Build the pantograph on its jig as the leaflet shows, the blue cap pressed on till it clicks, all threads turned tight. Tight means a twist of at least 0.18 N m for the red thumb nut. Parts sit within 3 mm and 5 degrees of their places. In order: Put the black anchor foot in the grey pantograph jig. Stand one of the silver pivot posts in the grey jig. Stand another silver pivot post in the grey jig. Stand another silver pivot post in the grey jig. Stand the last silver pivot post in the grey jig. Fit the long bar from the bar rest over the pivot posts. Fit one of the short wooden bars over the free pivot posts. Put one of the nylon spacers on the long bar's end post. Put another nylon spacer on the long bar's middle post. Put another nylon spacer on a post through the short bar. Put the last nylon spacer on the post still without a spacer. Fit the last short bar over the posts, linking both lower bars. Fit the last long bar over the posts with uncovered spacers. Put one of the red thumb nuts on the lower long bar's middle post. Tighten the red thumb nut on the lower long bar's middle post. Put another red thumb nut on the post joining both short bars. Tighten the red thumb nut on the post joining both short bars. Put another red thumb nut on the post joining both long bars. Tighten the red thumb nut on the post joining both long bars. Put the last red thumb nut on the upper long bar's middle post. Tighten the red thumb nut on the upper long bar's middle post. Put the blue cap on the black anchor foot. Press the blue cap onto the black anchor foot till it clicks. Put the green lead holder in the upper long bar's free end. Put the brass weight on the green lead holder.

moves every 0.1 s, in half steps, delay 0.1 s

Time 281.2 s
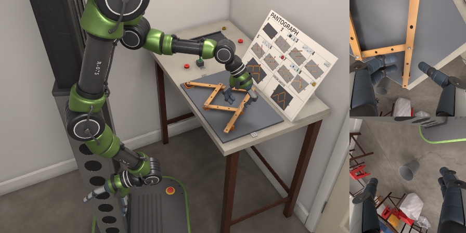C543 R423786439449584485585552500126t500425646i512574647m488574647e428672435 L550746529500600500588499453066t500543643i512459644m488459644e451679557

hold
Lt500513500
Lt500507499i500495499m500495499
hold
L502498504t500498499i500503500m500504500
L517494521500498500500t500489500i500511500m500512500
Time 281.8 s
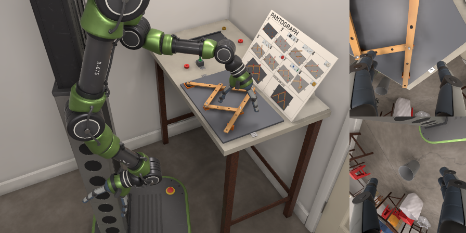C543 R423786439449584485585552500126t500425646i512574647m488574647e428672435 L550746529501600500588499453126t500575646i512427647m488427647e451679557

L534486540500494500500
L547484556500492500500t500489499i500510499m500510499
L547486558502494500500t500490499i500510499m500510499
L534492540502496500500t500490500i500510500m500511500
Lt500488500i500511500m500512500
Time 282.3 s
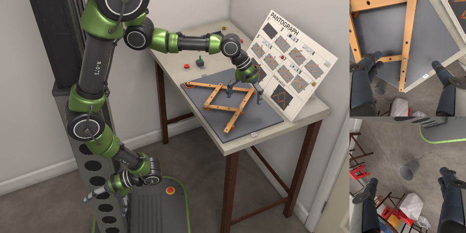C543 R423786439449584485585552500126t500425646i512574647m488574647e428672435 L558744538501600500590499456098t500558645i512443647m488443646e457679556

Lt500488500i500512500m500512500
L498500500500500500500t500489500i500511500m500512500
Lt500488500i500512500m500512500
Lt500488500i500512500m500512500
Lt500488500i500512500m500512500
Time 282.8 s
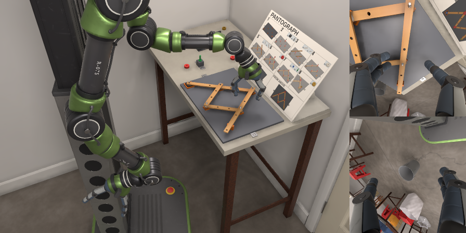C543 R423786439449585485585552500126t500425646i512574647m488574647e428672435 L559743540500600500590500457065t500542646i512459647m488460647e458679556

Lt500488500i500512500m500512500
Lt500498500i500502500m500501500
Lt500494499i500504499m500504499
Lt500499500i500501500m500501500 B498503500
Lt500495499i500504499m500504499 B494511500
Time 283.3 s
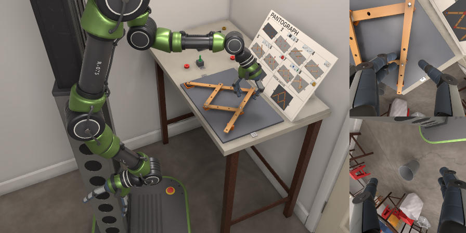C543 R423786439449584485585552500126t500425646i512574647m488574647e428672435 L560743540500600500590500457043t500530645i512469646m488470646e458679556

Lt500498500i500503500m500502500 B488522500
Lt500498500i500501500 B481533500
Lt500495499i500503500m500503500 B475542500
Lt500499500i500501500m500500501 B472549500
Lt500496499i500503500m500503500 B470553500
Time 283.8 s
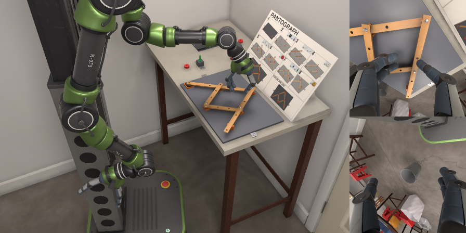C543 R413786454448584485585552500126t500425646i512574647m488574647e416672453 L549744555500600500590500457035t500526645i512472646m488474646e445679574

L500498500t500502500i500501500m500500501 B469555500
Lt500502501 B469553500
B472549500
B476542500
B481533500
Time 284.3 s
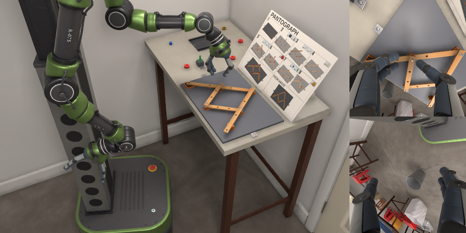C543 R394786482449585485586552500126t500425646i512574647m488574647e399672479 L531743582501600500590499457036t500527646i512474646m488474647e428679600

B487523500
B493512500
hold
hold
hold
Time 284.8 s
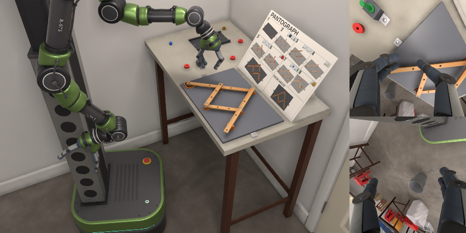C543 R389786490449585485586552500126t500425646i512574647m488574647e394672485 L525743590501600500590499457036t500527646i512474646m488474647e424679606

hold
hold
L498498508 B500500500
L515500527
L534504548
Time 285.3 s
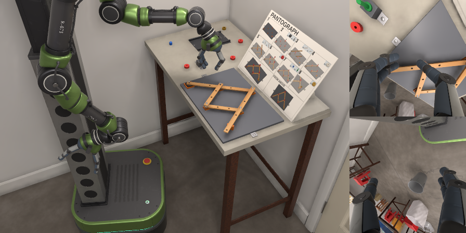C543 R389786489449585485585552500126t500425646i512574647m488574647e395672485 L526743590500600500590500456036t500527646i512474646m488474647e425679606

L556506577
L569508599
L575506611
L577508615
L577506615
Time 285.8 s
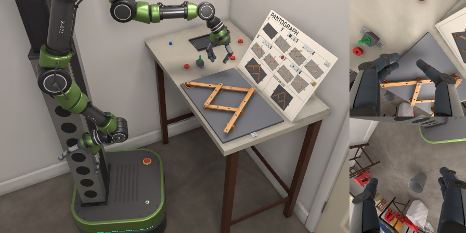C543 R389786489449584485585552500126t500425646i512574647m488574647e395672485 L540745609500600500590500457036t500527646i512474646m488474647e441677609

L575508611
L562516591
L545524568
L524520539
hold
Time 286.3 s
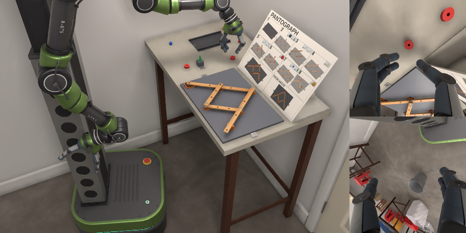C543 R389786489449584485585552500126t500425646i512574647m488574647e395672485 L554749630500600500590500456036t500527646i512474646m488474647e458672616

hold
hold
hold
hold
hold
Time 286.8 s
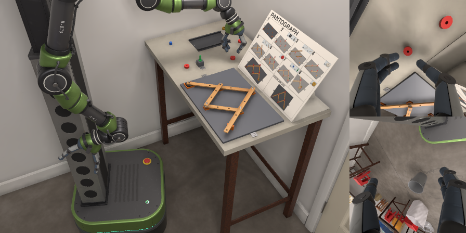C543 R389786489449584485585552500126t500425646i512574647m488574647e395672485 L555750631500600500590500457036t500527646i512474646m488474647e458671617

L498498498
hold
L498498498
hold
hold
L502518504
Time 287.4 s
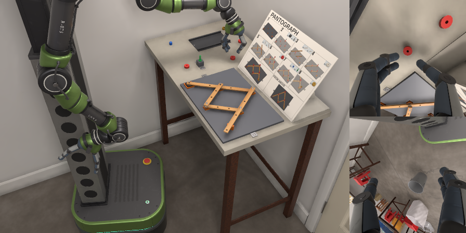C543 R389786489449584485585552500126t500425646i512574647m488574647e395672485 L555750631500600500590500457036t500527646i512474646m488474647e459671616

L504538508
L504548510
L504544510
L500536506500500500500
L500526504
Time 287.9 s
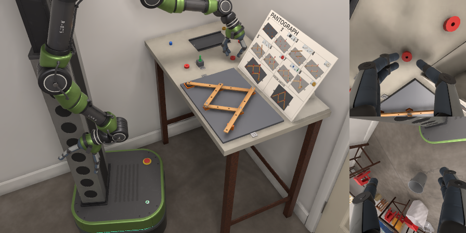C543 R389786489449584485585552500126t500425646i512574647m488574647e395672485 L556758632500600500590500457036t500527646i512474646m488474647e464669619

L498518500
L498510500
hold
hold
hold
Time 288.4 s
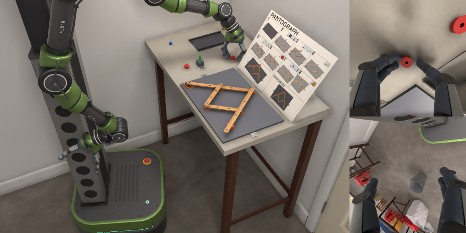C543 R389786489449584485585552500126t500425646i512574647m488574647e395672485 L556761633500600500590500457036t500527646i512474646m488474647e466668619

Lt500494500i500504501m500506500
hold
Li500505500m500506499
Lt500494500i500506500m500507500
Lt500494500i500506500m500506500
Lt500494500i500506500m500505500
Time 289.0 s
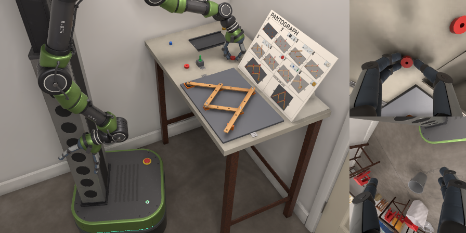C543 R389786489449584485585552500126t500425646i512574647m488574647e395672485 L556761633500600500590500457024t500521646i512479647m488480647e466668619

Lt500494500i500506500m500506500
Lt500498499i500501499m500502499
Lt500494497i500504498m500505498
Lt500490496i500507497m500508497
Lt500488495i500509497m500510496
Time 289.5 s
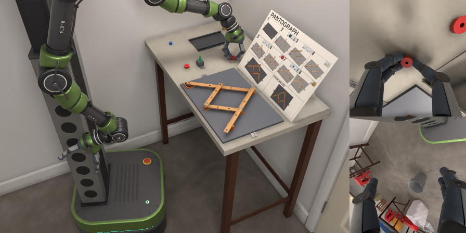C543 R389786489449584485585552500126t500425646i512574647m488574647e395672485 L556761633500600500590500457016t500516645i512483647m488484647e466668619

hold
L500496500
L500492500i500509497
L500484500
L498474500
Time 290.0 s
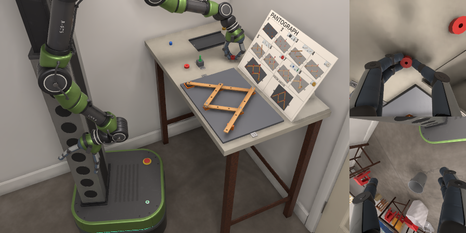C543 R389786489449584485585552500126t500425646i512574647m488574647e395672485 L556760633500600500590500457015t500515645i512483647m488484647e465668619

L498464498
L498456498
L498456498
L498460500
L498470500
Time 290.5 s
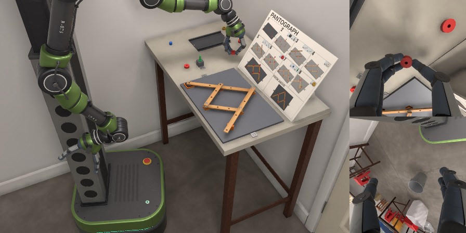C543 R389786489449584485585552500126t500425646i512574647m488574647e395672485 L556752633500600500590500457015t500515645i512483647m488484647e461670618

hold
hold
hold
L491482480
L484468455
L472470415
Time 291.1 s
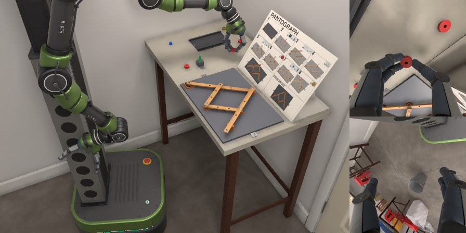C543 R389786489449584485585552500126t500425646i512574647m488574647e395672485 L556749631500600500590500457015t500515645i512483647m488484647e458672616

L461480386
L454490368
L454494362
L454496362
L454496362
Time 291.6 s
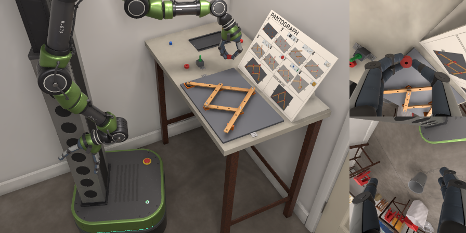C543 R389786489449584485585552500126t500425646i512574647m488574647e395672485 L548745608500600500590500456015t500515645i512483647m488484647e447676608

L454496364
L454496366
L458496378
L463498396
L479506435
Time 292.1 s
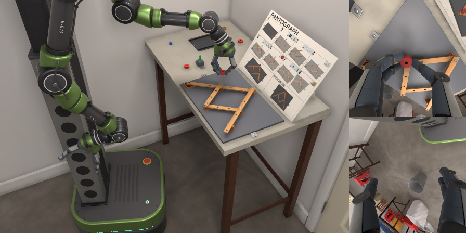C543 R389786489449584485585552500126t500425646i512574647m488574647e395672485 L537744576500600501590500457015t500515645i512483647m488484647e437678602

L489514470
L496514494
hold
L500502502
hold
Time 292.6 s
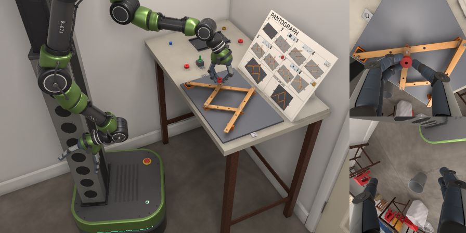C543 R389786489449584485585552500126t500425646i512574647m488574647e395672485 L535746569500600500590500457015t500515645i512483647m488484647e437678602

hold
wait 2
Lt500491497m500510496
hold
hold
L502504510
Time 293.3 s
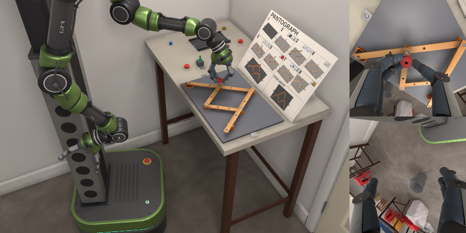C543 R389786489449584485585552500126t500425646i512574647m488574647e395672485 L535747570500600500590500457015t500516645i512483646m488484647e437678602

L505508516
L505512516
L503512512
L500514506
L498512502
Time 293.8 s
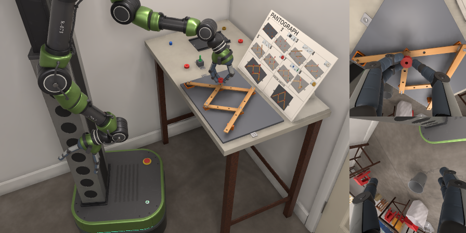C543 R389786489449584485585552500126t500425646i512574647m488574647e395672485 L536749572500600500590500457015t500516645i512483646m488484647e438678602

L498508500500498500500
L496506500
L498504500
hold
L500500500
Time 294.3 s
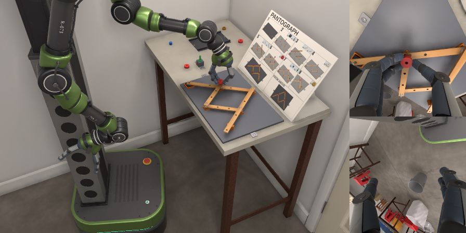C543 R389786489449584485585552500126t500425646i512574647m488574647e395672485 L536751572500600500590500457015t500516645i512483646m488484647e438678602

L500500502
L500504502
L498506500
L498506500
hold
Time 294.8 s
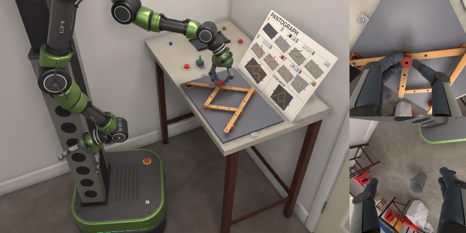C543 R389786489449584485585552500126t500425646i512574647m488574647e395672485 L536752572500600500590500457015t500516645i512484646m488484646e439678602

hold
L498502500500538500500
L496502500500576500500
L496502500500606500500
L496502500498620500500
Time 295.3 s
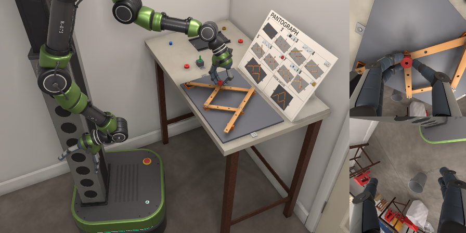C543 R389786489449585485585552500126t500425646i512574647m488574647e395672485 L536752572500600501576501435015t500516645i512484646m488485646e440678602

L498502500498628500500
L496500500498630500500
L496500500498632500500
L496500502498632502500
L496500502498632502500
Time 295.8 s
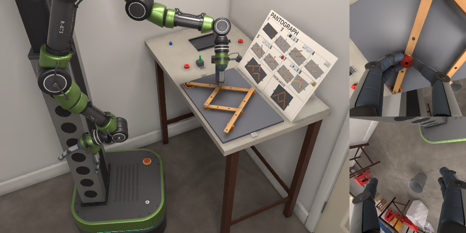C543 R389786489449585485585552500126t500425646i512574647m488574647e395672485 L535752572501600501489501401015t500516645i512484646m488485646e453674602

L496500502500630502500
L496500502500630502500
L496500504500632502500
L496500504500632502500
L496500504500632502500
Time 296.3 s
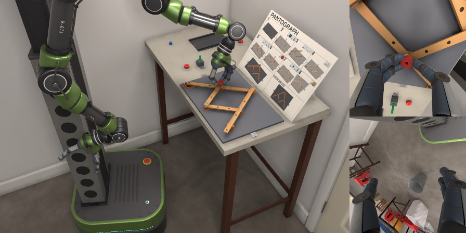C543 R389786489449584485585552500126t500425646i512574647m488574647e395672485 L535752572501600500410501456015t500516645i512484646m488485646e470665597

L496500504502632502500
L496500504502632502500
L496500504502630500500
L498500504502630500500
L498500504502632500500t500489496m500508497
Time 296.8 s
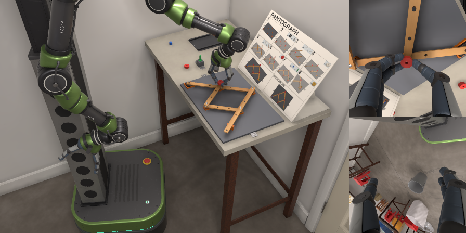C543 R389786489449584485585552500126t500425646i512574647m488574647e395672485 L535752573500600499415501552015t500516645i512484646m488485646e476661589

L500500504502632500500
L500500504502632500500
L500500504502632500500
L500500504502632500500
L500500502502632498500
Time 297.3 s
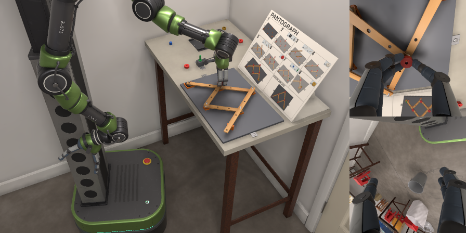C543 R389786489449584485585552500126t500425646i512574647m488574647e395672485 L536752573499600499509501600015t500516645i512484646m488484646e460670589

L500500502500630498500
L500500502500630498500
L500500500500632498500
L500500500500632498500
L500500500500626496500
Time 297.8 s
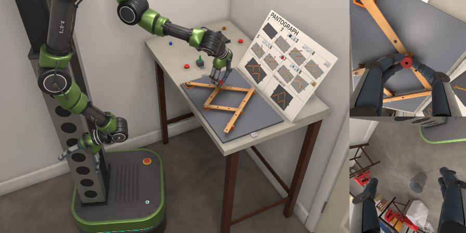C543 R389786489449584485585552500126t500425646i512574647m488574647e395672485 L536752573498600500584502555015t500516645i512484646m488484646e447675595

L500500500500618496500
L500498500498602496500
L500498500498566496500
hold
L500500502
